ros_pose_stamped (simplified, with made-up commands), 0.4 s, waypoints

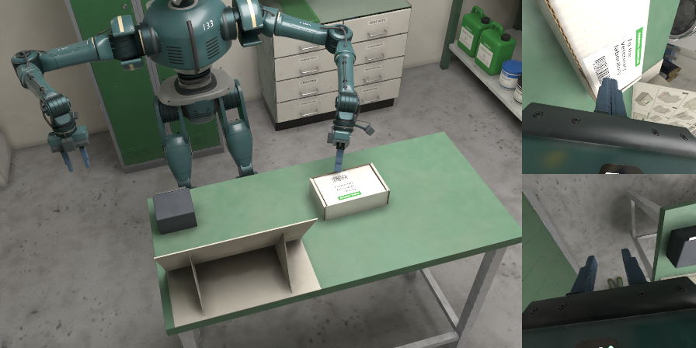R 401 -439 1014, 18 0 -98, 0 100 0, 40. L 587 353 922, 53 -31 -78, 69 -37 62, 0. Base. Camera 1723 -136 2122, -70 14 -70, 26 96 -6
right_pose: {position: {x: 0.4013, y: -0.4387, z: 1.0143}, orientation: {x: -0.002, y: 0.996, z: 0.001, w: 0.090}}
right_gripper: {position: 0.0403}
left_pose: {position: {x: 0.5866, y: 0.3534, z: 0.9216}, orientation: {x: 0.812, y: 0.483, z: 0.158, w: 0.288}}
left_gripper: {position: 0.0000}
base: {forward: 0.0000, left: 0.0000, turn_left: 0.000}

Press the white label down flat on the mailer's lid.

right_pose: {position: {x: 0.4013, y: -0.4385, z: 1.0141}, orientation: {x: -0.002, y: 0.996, z: 0.001, w: 0.090}}
left_pose: {position: {x: 0.5923, y: 0.3528, z: 0.8949}, orientation: {x: 0.812, y: 0.483, z: 0.158, w: 0.288}}
left_gripper: {position: 0.0047}
